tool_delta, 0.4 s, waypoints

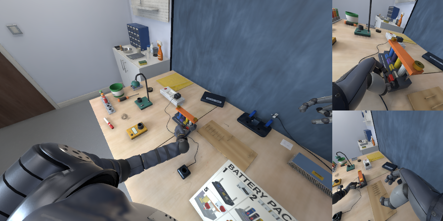R 525 305 279, -66 74 9, 14 0 99, 46, tips 15 16 124, 23 77 126, 6 77 126, -10 40 66, -21 39 59. L 143 658 465, 61 61 51, 64 0 -77, 10, tips 19 -29 124, 16 -62 125, 7 -45 63, -10 -43 56, -22 -42 51. Base. Head 29 46. Camera 687, 0 72 70, 100 0 0

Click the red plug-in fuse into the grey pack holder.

R499501500500500500500t500500500m500500500r500500500l500500500 L507500459499499499516t498512500i498486500m500502507r500503503l501503503 B500500500
